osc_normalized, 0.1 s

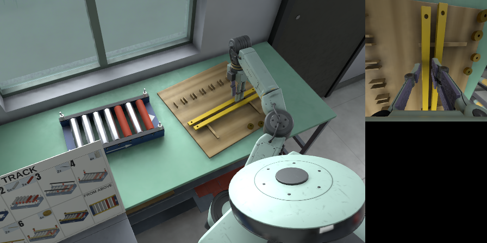R 594 -473 53, -21 3 -98, -97 13 21, 26. Base. Camera 132 344 1083, 40 -42 -81, -67 -74 5

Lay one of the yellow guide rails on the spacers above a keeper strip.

[-0.003, -0.002, -0.018, -0.008, 0.021, -0.001, 0.57, 0.000, 0.000, 0.000]
